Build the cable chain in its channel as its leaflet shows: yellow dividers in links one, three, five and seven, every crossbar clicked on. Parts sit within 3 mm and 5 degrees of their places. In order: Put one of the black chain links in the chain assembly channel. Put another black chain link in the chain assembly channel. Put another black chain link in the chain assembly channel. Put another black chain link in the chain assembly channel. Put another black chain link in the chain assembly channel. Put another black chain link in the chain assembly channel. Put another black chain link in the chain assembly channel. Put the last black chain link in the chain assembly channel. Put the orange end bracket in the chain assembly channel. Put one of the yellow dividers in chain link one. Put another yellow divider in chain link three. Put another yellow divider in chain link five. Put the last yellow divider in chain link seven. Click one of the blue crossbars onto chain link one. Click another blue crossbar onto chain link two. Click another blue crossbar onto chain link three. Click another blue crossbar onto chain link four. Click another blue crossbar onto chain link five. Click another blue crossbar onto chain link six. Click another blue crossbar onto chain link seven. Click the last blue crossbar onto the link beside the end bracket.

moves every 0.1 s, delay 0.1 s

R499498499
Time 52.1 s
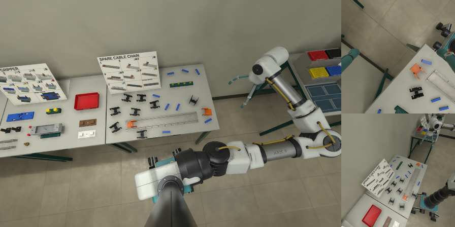C569 R609700359500600500404500471175t500404700i583548700m417548700e637640272

R492498499500499500500t500506500i495497500m505497500
R480498500500498500500t500512500i490494500m510494500
R460499501500497500500t500512500i490494500m510494500
R441499502500495500500t500511500i491495500m509495500
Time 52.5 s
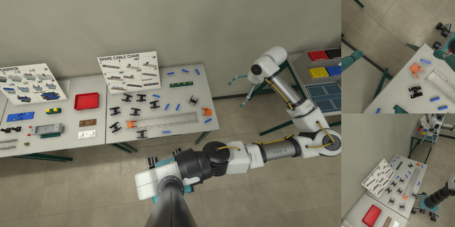C569 R604700359500600500405500470156t500416700i573542700m427542700e637642275

R426499503500494500500t500511500i490495500m510495500
R417499504500493500500t500511500i491495500m509495500
R413499503500492500500t500511500i491495500m509495500
R411499503500492500500t500511500i491494500m509494500
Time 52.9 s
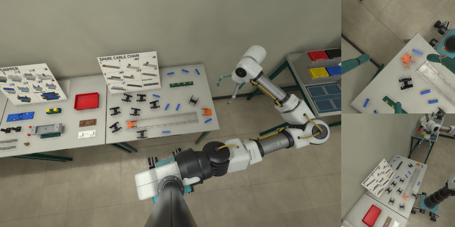C569 R580700360501600500407501463128t500431700i561536700m439536700e633649290

R410499502500492500500t500511500i491494500m509494500
R410498502500492501500t500511500i490494500m510494500e462531569
R410499501500492501500t500511500i490495500m510495500e457517566
R410499500500492501500t500511500i490495500m510495500e455501561
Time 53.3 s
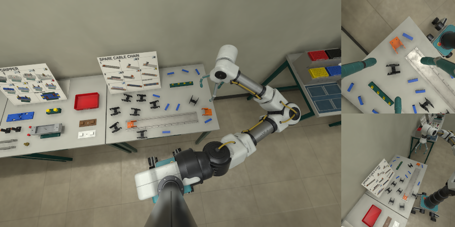C569 R552700361500600500411500455098t500446700i549528700m451528700e622660313

R410499499500492500500t500511500i490494500m510494500e455486556
R410500498500492500500t500505500i496498500m504498500e451478553
R411501498500492500500t500503500i496497500m504497500
R411504498500493501500t500505499i494496499m506496499e443478546
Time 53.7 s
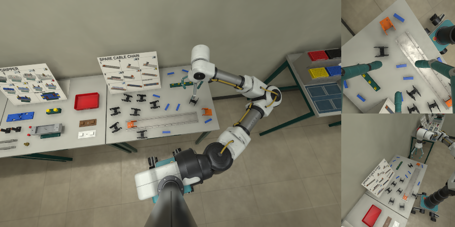C569 R525700361501600500415501447079t500455700i540523700m460523700e605655332

R412506498500493501500t500515498i482489497m518489497e440483543
R412507497501493501500t500504499i495497499m505497499e436486538
R412510496501492501500t500494501i506504501m494504501
R412513496501492501500
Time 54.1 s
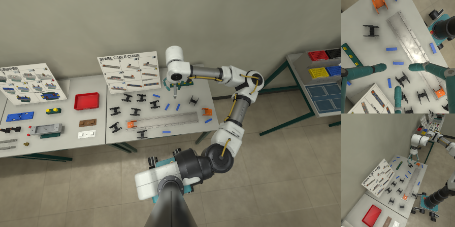C569 R497703361501600500420500441063t500461699i533518699m467518699e584651345

R413516496501492501500i505503501m495503501e427495526
R413520495500492501500e428496521
R415523494501492501500
R416528493501492501500
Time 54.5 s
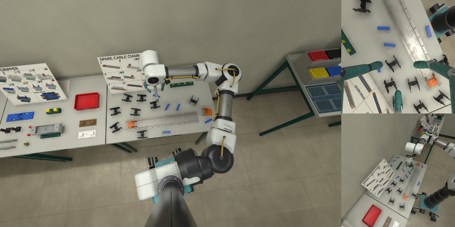C569 R471709360501600499425500434074t500457700i538522700m462522700e560650353

R419534494501492501500
R422540494501492501500
R426547494500492501500
R432555493501492501500e438528493
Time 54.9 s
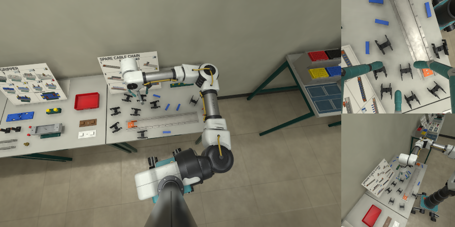C569 R446721358501600499431500428074t500457700i538522700m462522700e537656354

R440563494501493501500e445532490
R450570495501492501500e454541487
R462572496501493501500
R474570497501493501500
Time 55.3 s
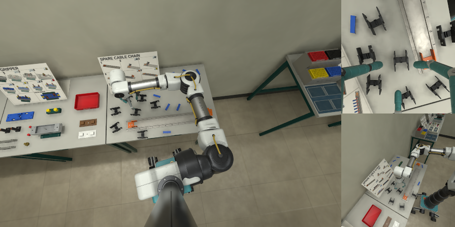C569 R430742357501600499437500422074t500457700i538522700m462522700e521667350

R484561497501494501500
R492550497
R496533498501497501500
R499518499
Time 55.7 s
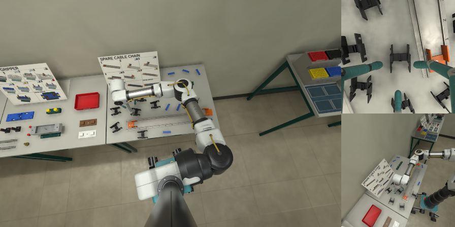C569 R426759356501600500442500419074t500457700i538522700m462522700e516677347

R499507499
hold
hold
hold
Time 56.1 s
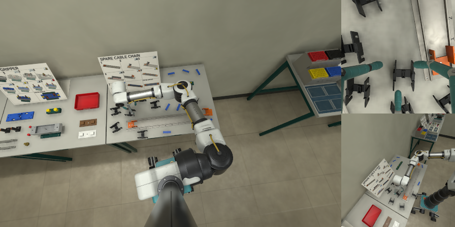C569 R425761357500600500442500418074t500457700i538522700m462522700e516678347

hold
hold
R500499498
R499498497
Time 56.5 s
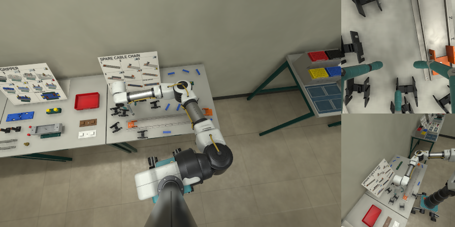C569 R425761357500600500442500418074t500457700i538522700m462522700e516678347

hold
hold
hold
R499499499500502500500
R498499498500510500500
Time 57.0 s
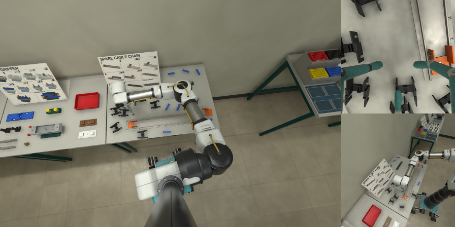C569 R425761356500600500442500418074t500457700i538522700m462522700e516678347

R497499498500522500500
R494499497500538500500
R492499496500553500500e492509495
R490499496500564500500e490509494
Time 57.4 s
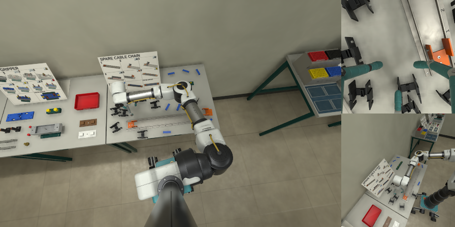C569 R424761356500600500423500436074t500457700i538522700m462522700e515680346

R489499496500571500500e489509494
R489499496500574500500
R489500495500576500500
R489500495500576500500
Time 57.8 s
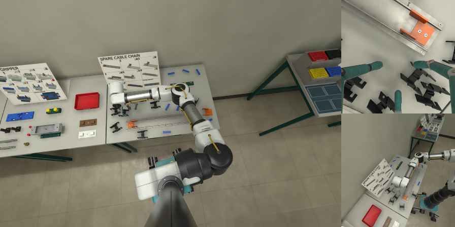C569 R421761355500600500400500506074t500457700i538522700m462522700e512683344

R488499496500576500500
R488500496500576499500e487514488
R488500495500576500500e486513489
R489500495501575499500
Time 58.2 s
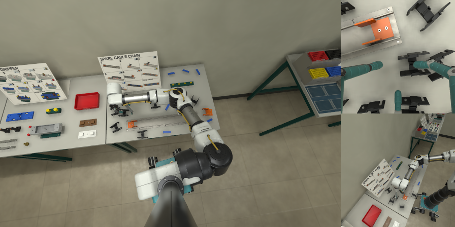C569 R418761354500600499437501577074t500457700i538522700m462522700e508688340

R489500495501574500500
R490501496501569500500
R491501496501562500500
R493502496500550500500e491510491
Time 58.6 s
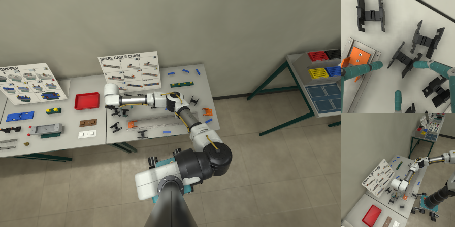C569 R414761353500600500510500600074t500457700i538522700m462522700e504693336

R495501497500539500500
R497501498500524500500
R498500499501513500500
hold
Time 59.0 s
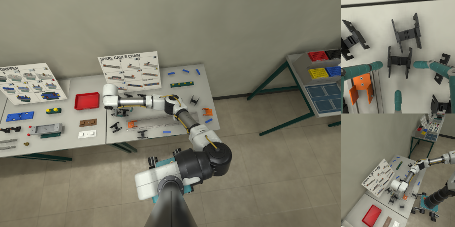C569 R413762352500600499549500587074t500457700i538522700m462522700e503695334

hold
R500499499500500500500
hold
hold
R500503499
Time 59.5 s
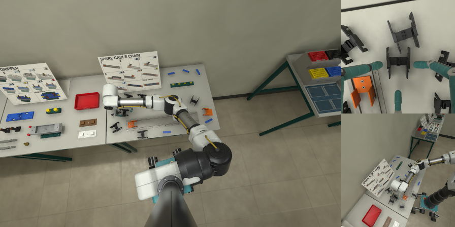C569 R413762353500600500551500586074t500457700i538522700m462522700e503695334

R500508499
R500514499
R499517498
R499516498
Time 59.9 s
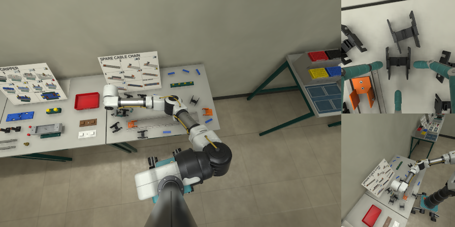C569 R413765353500600500551500586074t500457700i538522700m462522700e503696334

R499513498t500503500i497499500m503499500
R500508499t500504499i495497499m505497499
Rt500502500i498499500m502499500
hold
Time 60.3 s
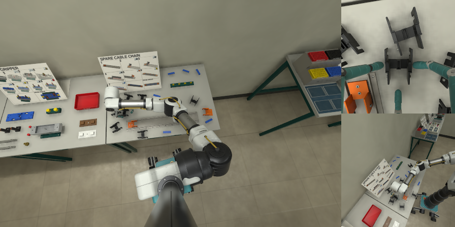C569 R413769352500600500551500586066t500460699i534520699m466520699e503698333

Rt500502500i498499500m502499500
Rt500505500i496497500m504497500
Rt500505500i496497500m504497500
Rt500501500i500499500m504498500
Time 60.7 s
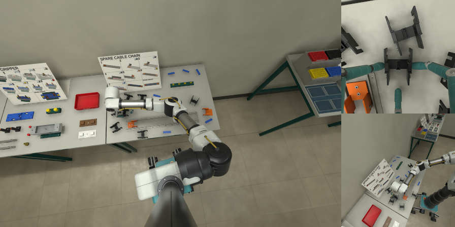C569 R413769353500600500551500586061t500463700i532519700m468518699e503698333

Rt500502500i498498500m502499500
Rt500506499i492495499m506497499
Rt500511498i486492497m511494497
Rt500512498i486491497m512493497
